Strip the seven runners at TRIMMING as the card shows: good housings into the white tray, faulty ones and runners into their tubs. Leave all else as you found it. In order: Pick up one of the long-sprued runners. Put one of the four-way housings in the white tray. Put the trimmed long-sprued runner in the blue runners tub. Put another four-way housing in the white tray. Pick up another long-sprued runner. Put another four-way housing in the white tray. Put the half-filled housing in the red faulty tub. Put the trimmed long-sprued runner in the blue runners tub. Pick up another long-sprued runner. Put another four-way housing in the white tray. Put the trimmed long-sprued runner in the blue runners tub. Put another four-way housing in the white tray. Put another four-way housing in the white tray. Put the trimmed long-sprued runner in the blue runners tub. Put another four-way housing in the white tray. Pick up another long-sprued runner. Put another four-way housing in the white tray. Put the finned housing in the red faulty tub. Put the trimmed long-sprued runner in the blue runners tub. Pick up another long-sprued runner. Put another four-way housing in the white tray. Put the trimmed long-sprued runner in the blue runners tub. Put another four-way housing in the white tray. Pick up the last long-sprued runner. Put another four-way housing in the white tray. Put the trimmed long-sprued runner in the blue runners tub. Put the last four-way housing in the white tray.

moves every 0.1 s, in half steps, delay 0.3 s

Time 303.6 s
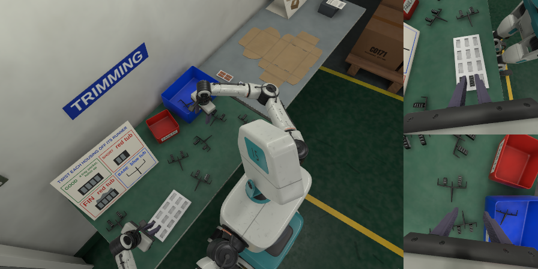C561 R488808443494600506433492574072e565755443 L434817307527588538581500442023e453752217

R518542458495498496500e507510501
R511524474496498497500e507506501
R506508490e504506500
Re500502500
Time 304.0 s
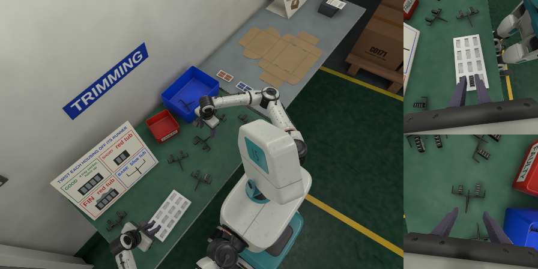C561 R494821430499600501431499572072e567762443 L434817308527588538581500442023e453752217

hold
hold
R497524499
R497546499
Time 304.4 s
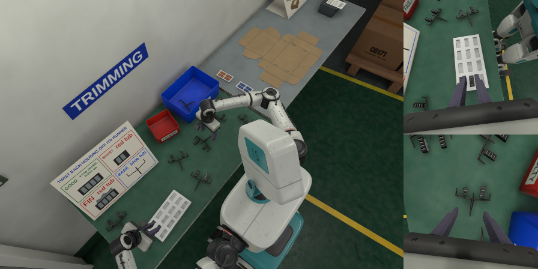C561 R495823427500600500431500572072e568763443 L434817308527588538581500442023e453752217

R499548498
R500534500
R500518500
hold
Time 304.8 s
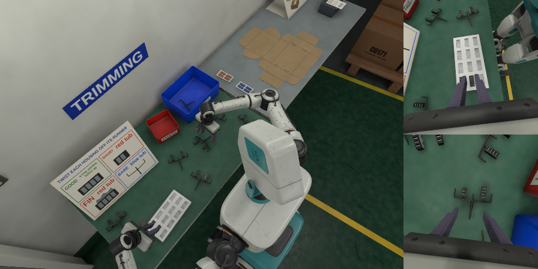C561 R495830427500600500431500572072e568765442 L434817308527588538581500442023e453752217

hold
R500500500498500501460
R500500500498500501460
R500500500500500500460
hold
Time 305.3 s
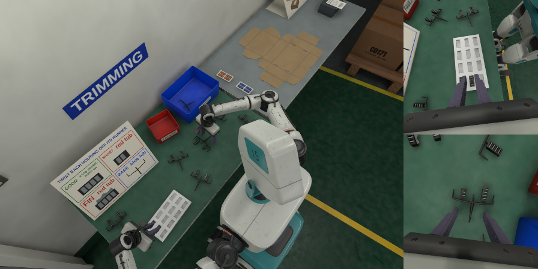C561 R494833427500600500431500572072e568767442 L434817308527588538581500442023e453752217

R500498500500500500460
R500498500500500500460
R500500500500500500468
hold
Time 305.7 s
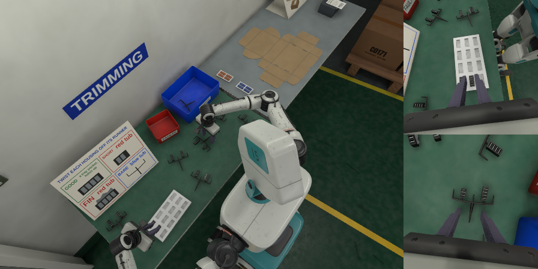C561 R494833427500600500430500572046e568767442 L434817308527588538581500442023e453752217

hold
hold
hold
hold
R500496500
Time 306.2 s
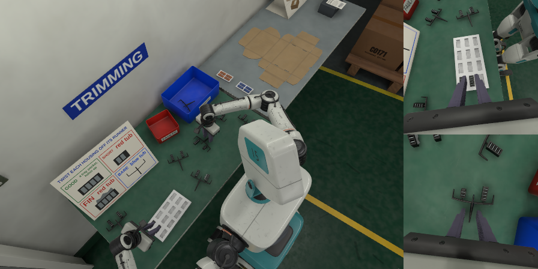C561 R494833427500600500430500572026e568767442 L434817308527588538581500442023e453752217

R499474498
R494454494 L500500504
R484460475500498500500 L505498525
R469476448500494500500 L510496552
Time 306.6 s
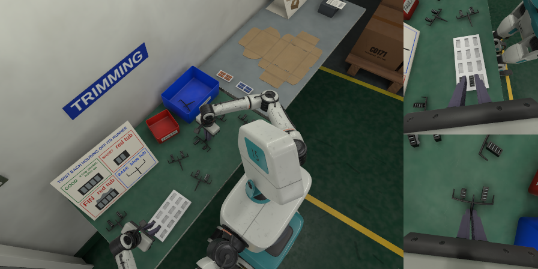C561 R495833427500600500430500572006e568767442 L434817308527588538581500442023e453752217

R457486426500490500500 L515496576500498500500
R448492410500490500500e425496475 L520494594e449464565
R445496405500488500500e415494467 L521492600500498500500
R445496405500488500500 L520492603
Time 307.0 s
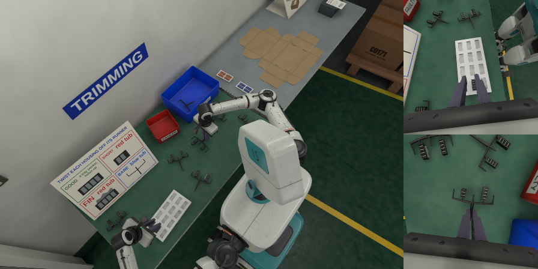C561 R491825421500600500429500570006e563765441 L435816313527588538581500442023e450751220

R445494405500488500500 L520494603502496499500
R444494403498490501500 L522492602
R445494405498490501500 L523494599
R449496412501488502500 L526498593501498502500
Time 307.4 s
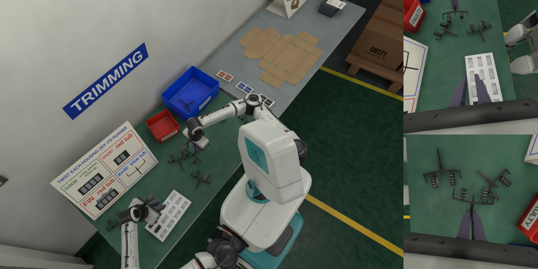C561 R479823401500600500423500564006e545764434 L439815335527589538582499443023e438743237

R459496429501490502500 L525502571e488482569
R470496450 L522506547
R484498475498498501500 L511504524
L504500507
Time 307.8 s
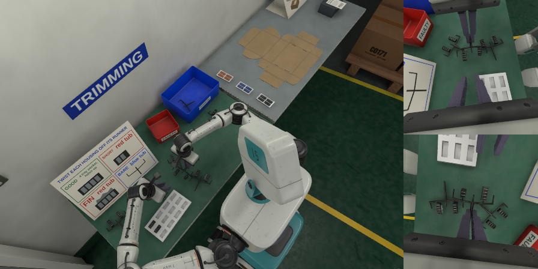C561 R467822380501600500418501557006e529764421 L445814356526589538583499444023e431739257

hold
hold
L501512506502500499500
L504524511
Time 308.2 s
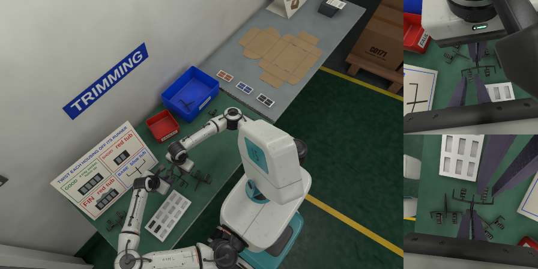C561 R463822373501600500417500555006e524764416 L448815363526589538583500444023e431737264

L504524511
L505518509
L502510504
hold
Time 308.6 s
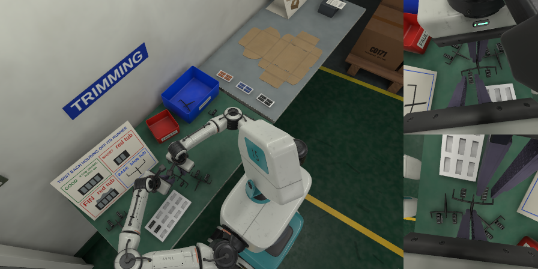C561 R463822373500600500417500555006e524764416 L448817364526588539583500445023e430738265

L500500500502500499500
hold
hold
L500498500500500500477
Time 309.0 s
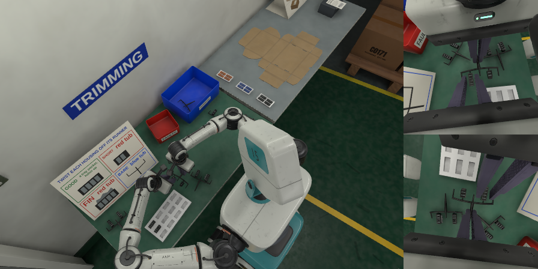C561 R463822374500600500417500555006e524764416 L449820365526588539583500445023e430739266

hold
hold
hold
hold
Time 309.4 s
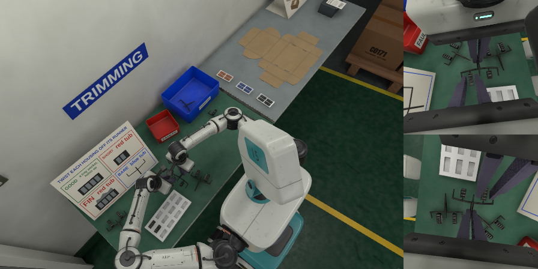C561 R463822374500600500417500555006e524764416 L449820365527588540583500444023e430739266

hold
L500502500499500498500
L498502501491500489500
L498502501484500479500
L500500500481500474500
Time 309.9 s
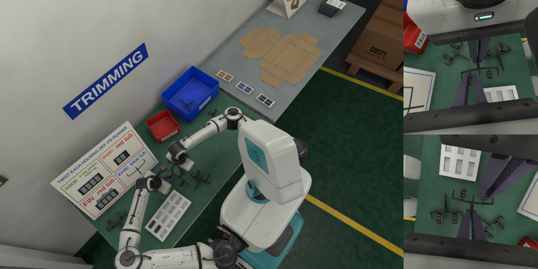C561 R463822374500600500417500555006e524764416 L449820365527588540583500444013e430739266

L500500500483500473500
L500500500483500473500
L498500496485500476500
L489496476e499500503
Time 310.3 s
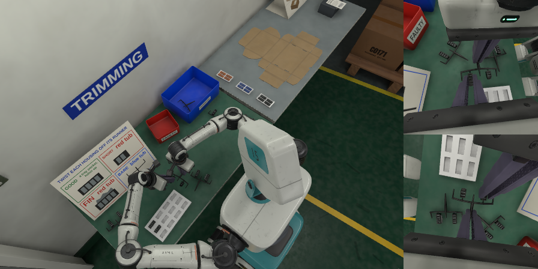C561 R463822374500600500417500555006e524764416 L449820365541586530582480446013e429742272

L480492452
L480498427506500506500
L486508409509502511500
L491510405509502513500
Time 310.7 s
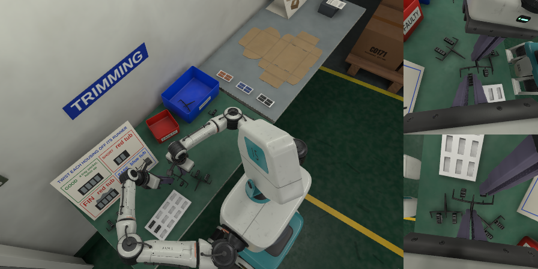C561 R463822374500600500417501555006e524764416 L447819362552582523578465448013e429745277

L492510404509502516500
L492512404508502514500
L494512403508502514500
L492512404508502514500
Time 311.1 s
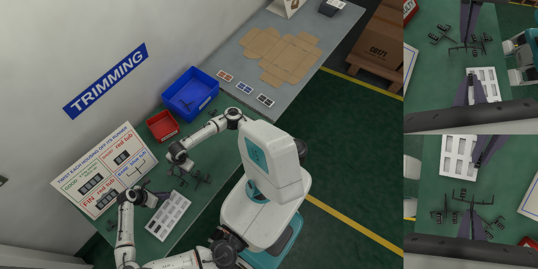C561 R463822374500600500417501555006e524764416 L444820342545585528580476446013e431745256

L492512404508502514500
L493512408507502512500
L494510414507502512500
L496508434505502509500
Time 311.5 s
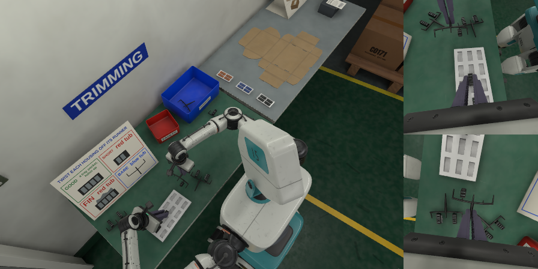C561 R463822374500600500417501555006e524764416 L442823321535587534582489444013e441748231

L497506454503502505500
L498504476500502504500
hold
hold
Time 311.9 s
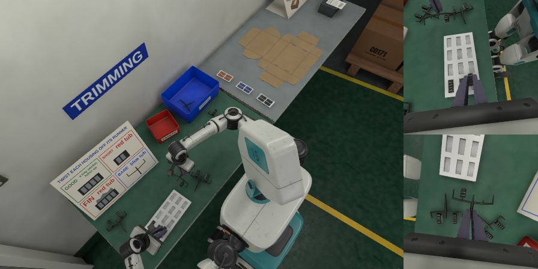C561 R463822373500600500417500555006e524764416 L441825304528588539582499442013e457754214

hold
L498510501
L499520503
L501520502
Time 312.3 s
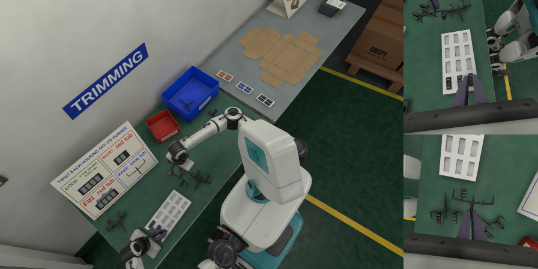C561 R463822374500600500417500555006e524764416 L441825302527588538581500442013e460754212

L500514500
hold
hold
hold
